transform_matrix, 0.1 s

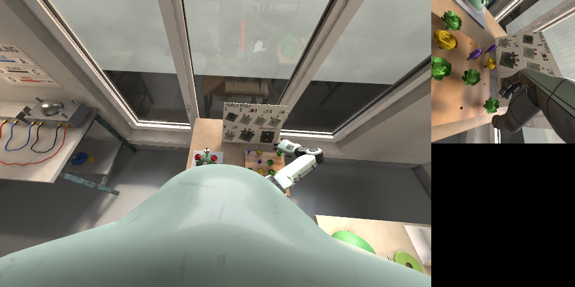R 548 -416 75, 30 -24 -92, 63 78 0, 54, tips 20 20 148, 31 93 150, 8 93 150, -13 48 80. Base. Camera 96 4 943, 49 3 -87, 6 -100 0
matrix: -0.718 0.628 0.299 0.548 0.579 0.778 -0.243 -0.416 -0.386 -0.001 -0.923 0.075; gripper: 0.054; thumb: 0.020 0.020 0.148; index: 0.031 0.093 0.150; middle: 0.008 0.093 0.150; ring: -0.013 0.048 0.080
base: 0.000 0.000 0.000

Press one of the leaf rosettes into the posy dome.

matrix: -0.719 0.628 0.300 0.549 0.578 0.779 -0.244 -0.415 -0.387 -0.003 -0.922 0.071; index: 0.031 0.093 0.149; ring: -0.013 0.048 0.079
